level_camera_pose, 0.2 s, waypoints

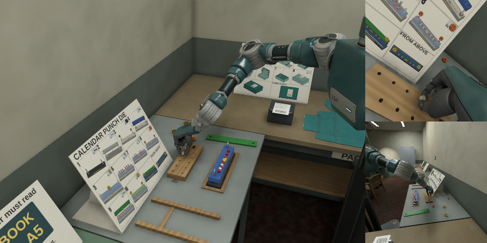R -2 787 1148, 0 100 -1, -93 0 36, 1, tips 15 34 125, 16 57 126, 6 44 74, -10 40 66, -22 39 59. Base. Camera 1632, 0 49 87, 100 0 0
R500697537500600499407500536001t500500500i500500500m500500500r500500500l500500500 B500500500

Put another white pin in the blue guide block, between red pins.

R500691537500600499407500536000t501512496i502489495m500500497r500500497l501500498
